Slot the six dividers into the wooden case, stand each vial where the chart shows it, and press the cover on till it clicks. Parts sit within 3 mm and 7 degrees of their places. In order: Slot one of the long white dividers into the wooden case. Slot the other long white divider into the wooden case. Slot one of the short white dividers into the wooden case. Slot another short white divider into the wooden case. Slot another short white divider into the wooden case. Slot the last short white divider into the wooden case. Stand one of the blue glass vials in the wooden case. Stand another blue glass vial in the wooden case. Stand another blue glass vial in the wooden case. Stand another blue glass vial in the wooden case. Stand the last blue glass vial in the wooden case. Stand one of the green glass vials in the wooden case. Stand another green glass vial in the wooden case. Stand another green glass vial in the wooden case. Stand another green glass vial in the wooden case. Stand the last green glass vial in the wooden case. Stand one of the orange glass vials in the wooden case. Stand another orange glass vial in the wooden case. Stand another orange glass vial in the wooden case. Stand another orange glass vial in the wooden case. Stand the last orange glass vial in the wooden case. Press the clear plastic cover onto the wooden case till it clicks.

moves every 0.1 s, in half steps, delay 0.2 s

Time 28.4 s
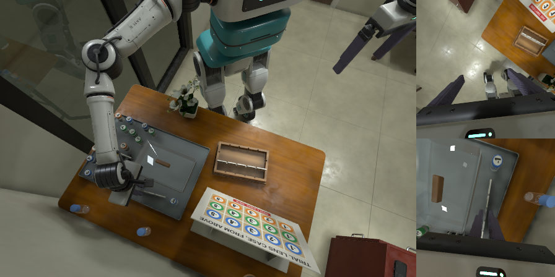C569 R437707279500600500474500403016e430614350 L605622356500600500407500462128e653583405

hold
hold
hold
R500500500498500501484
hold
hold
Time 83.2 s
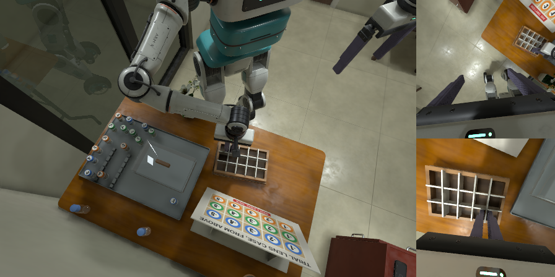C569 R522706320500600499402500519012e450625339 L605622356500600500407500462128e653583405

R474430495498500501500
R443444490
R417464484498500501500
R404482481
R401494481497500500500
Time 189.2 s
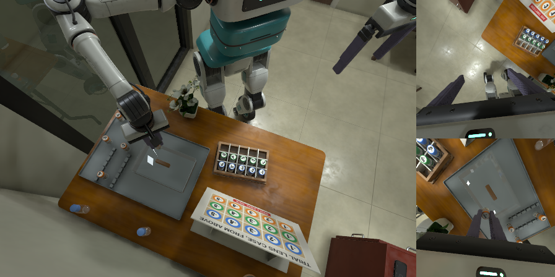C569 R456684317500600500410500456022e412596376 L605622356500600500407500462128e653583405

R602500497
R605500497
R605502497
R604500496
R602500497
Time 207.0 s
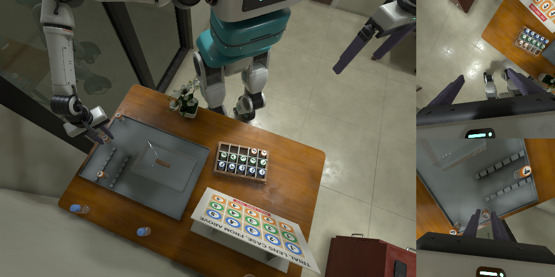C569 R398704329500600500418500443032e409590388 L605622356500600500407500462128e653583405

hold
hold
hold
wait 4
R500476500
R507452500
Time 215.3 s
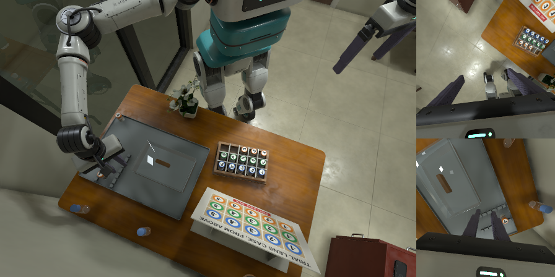C569 R416688296501600500418501443032e414607370 L605622356500600500407500462128e653583405

R429536485
R456540490
R482534496
R496520498
hold
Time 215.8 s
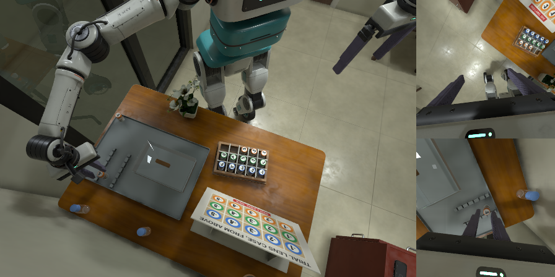C569 R400696293501600500418501443032e418613365 L605622356500600500407500462128e653583405

hold
hold
R500514500
R499528498
R499530498
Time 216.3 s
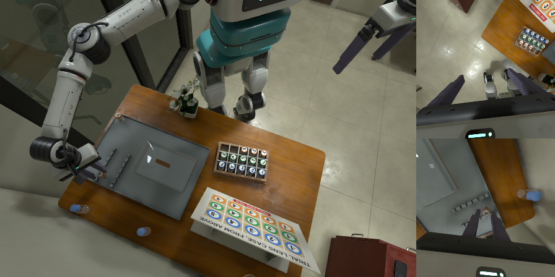C569 R400698293500600500418500443032e419615364 L605622356500600500407500462128e653583405

R500524500
R500514500
hold
hold
hold
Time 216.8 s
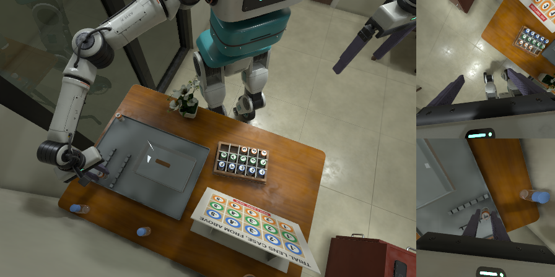C569 R399704293500600500418500443032e420617363 L605622356500600500407500462128e653583405

R500500500500502500478
hold
hold
hold
hold
hold
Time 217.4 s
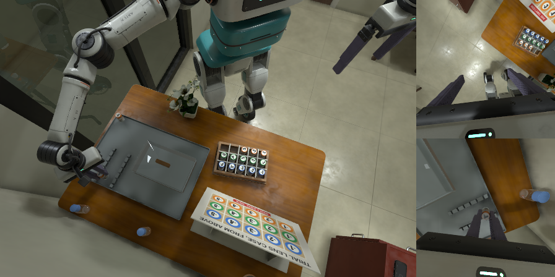C569 R399704293500600500417500444022e420617363 L605622356500600500407500462128e653583405

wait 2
R501478502
R504454502
R515430504
R535418507
R558426512
R580446518
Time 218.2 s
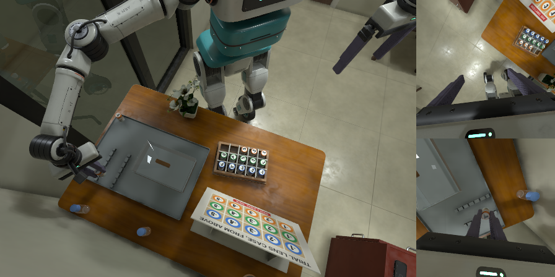C569 R403690294500600499417500444022e416610367 L605622356500600500407500462128e653583405

R594466520
R599482519
R601492520
R604498520
R604502520
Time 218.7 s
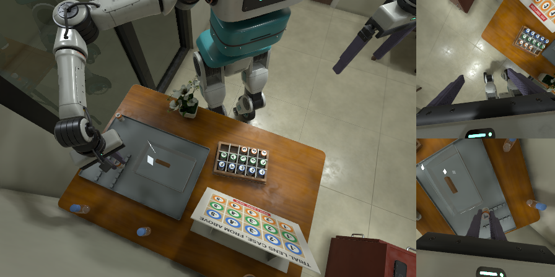C569 R426681298499600499417499444022e413604372 L605622356500600500407500462128e653583405

R603502521
R603500521
R604500520
R601500520502498499500e521522465
R601500520
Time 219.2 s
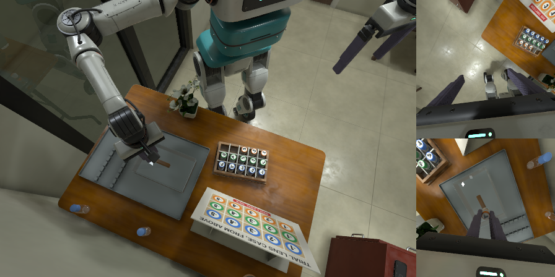C569 R457681305500600500417500444022e416609368 L605622356500600500407500462128e653583405

R603500521
R603502521
R601500520
R601500520
R603500521500500497500
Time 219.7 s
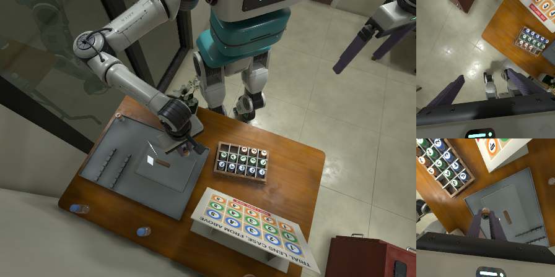C569 R486681311500600500418500443022e426617356 L605622356500600500407500462128e653583405

R603500521
R601500520
R600502521
R593512518
R582524517
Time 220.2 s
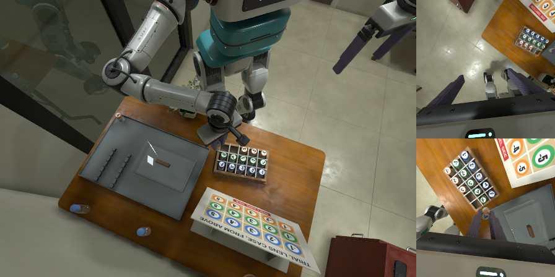C569 R511681316501600501418501443022e440625345 L605622356500600500407500462128e653583405

R551532512
R521532505
R506522501
hold
hold
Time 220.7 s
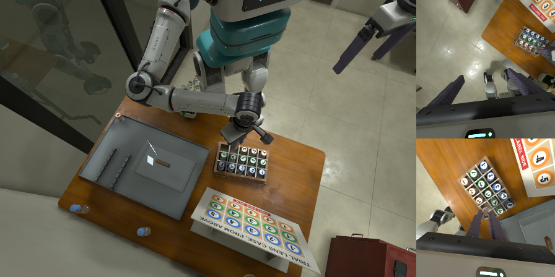C569 R526688319501600501417501444022e454632340 L605622356500600500407500462128e653583405

hold
R497518500498500501500
R499538498500502503500
R500550500
R500552500
R500542500
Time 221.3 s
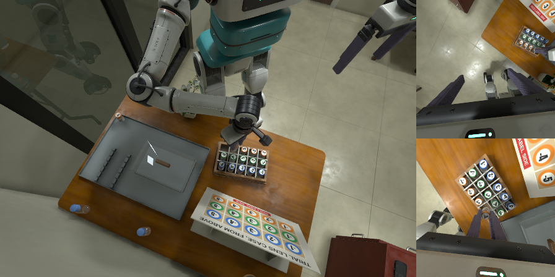C569 R526694319500600500417500444022e455634341 L605622356500600500407500462128e653583405

R500528500
R500514500
hold
hold
R500502500500500500515
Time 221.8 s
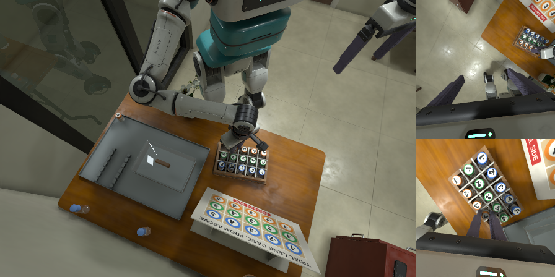C569 R526702319500600500417500444022e454637342 L605622356500600500407500462128e653583405

R500502500500500500510
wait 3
R500500500
hold
hold
R500478500
R493458500
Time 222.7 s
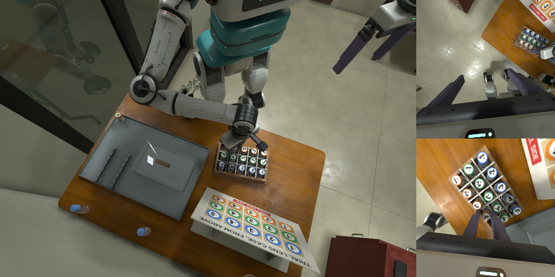C569 R526702319500600500417500444032e454637342 L605622356500600500407500462128e653583405

R464454502
R430462507
R410476509
R401488511
R399494515
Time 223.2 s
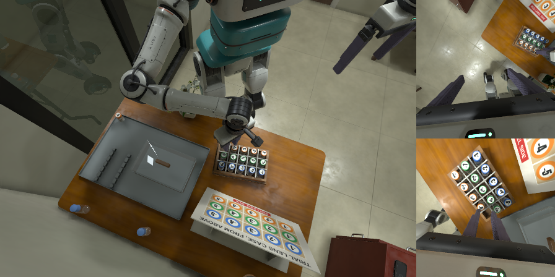C569 R515692320500600500417500444032e442630346 L605622356500600500407500462128e653583405

R399498517
R399500517
R398498520
R399498522
R401500523
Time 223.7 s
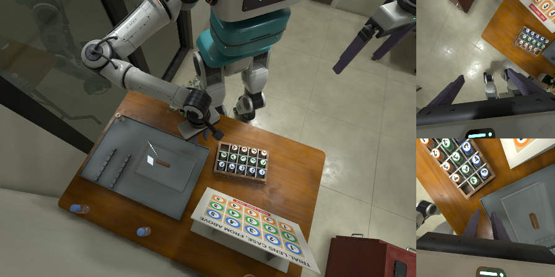C569 R487691324500600500417500444032e420615363 L605622356500600500407500462128e653583405

R401502528
R401500531
R402500532
R402500532e488432568
R402502535
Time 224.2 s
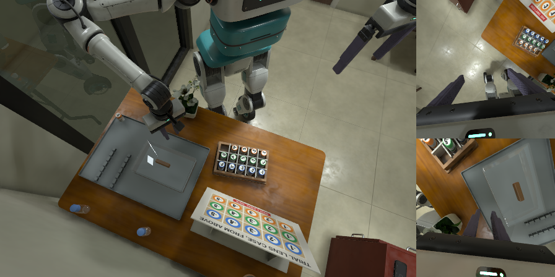C569 R459691332500600500417500444032e410593383 L605622356500600500407500462128e653583405

R404502538
R406502542
R406502542
R406504542
R409508545
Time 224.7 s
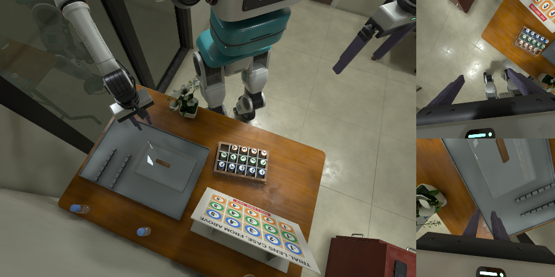C569 R433692342500600500417500444032e410578399 L605622356500600500407500462128e653583405

R414516546e502492536
R424522541
R444520531
R465516520
R484508509
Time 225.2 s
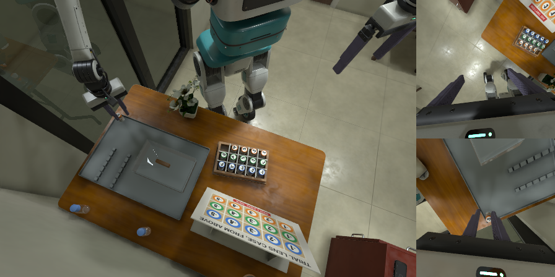C569 R410696354500600500417500444032e411575407 L605622356500600500407500462128e654583405

R494502502
hold
R500500500502500499500
hold
hold
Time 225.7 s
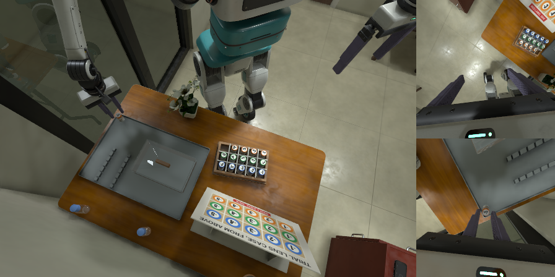C569 R406697355500600500417500444032e410576407 L605622356500600500407500462128e653583405

R500514500498500501500
R500528500
R500532500
R500526500
hold
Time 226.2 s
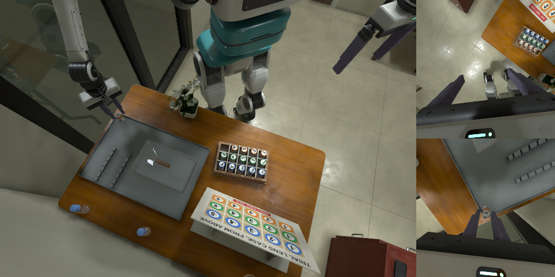C569 R406701355500600500417500444032e410578405 L605622356500600500407500462128e653583405

R500502500
R500500500
hold
R500500500500500500478
R500500500
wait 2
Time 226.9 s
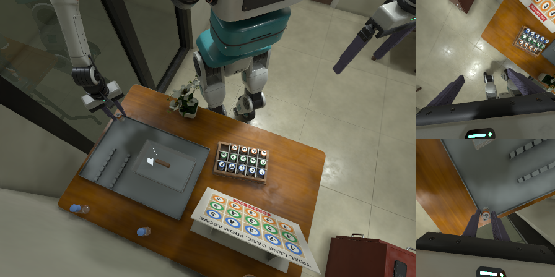C569 R406704355500600500417500444032e409579403 L605622356500600500407500462128e653583405

hold
hold
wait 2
R508486494
R522470486
R547464473
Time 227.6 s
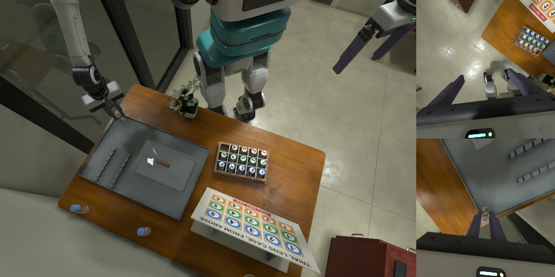C569 R407703355500600500417500444022e410578404 L605622356500600500407500462128e653583405

R569468459e500502490
R583474454e497512480
R587480453
R591484455
R592486457
